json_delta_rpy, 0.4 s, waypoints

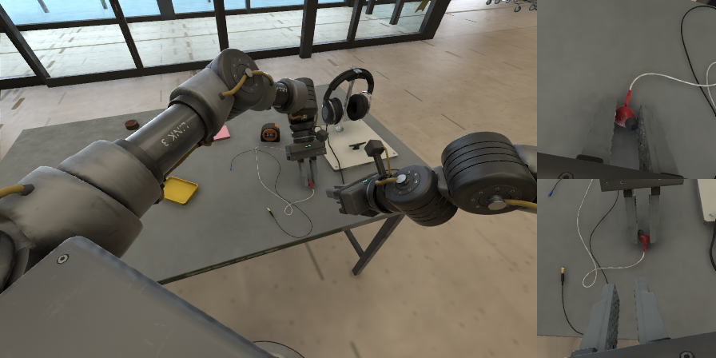R 503 52 944, 40 59 -70, 83 -56 0, 16. L 601 136 843, -44 -41 -80, -69 73 0, 20. Base. Camera 121 36 1363, 61 31 -73, 45 -89 0

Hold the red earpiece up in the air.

{"right": {"position": {"x": 19.3, "y": 16.5, "z": 9.5}}, "left": {"position": {"x": -13.5, "y": 3.1, "z": 49.7}, "rotation": {"roll": -3.7, "pitch": 3.9, "yaw": 7.2}, "grip": 0.09}, "base": {"forward": 0.2, "left": 0.0, "turn_left": 0.0}}
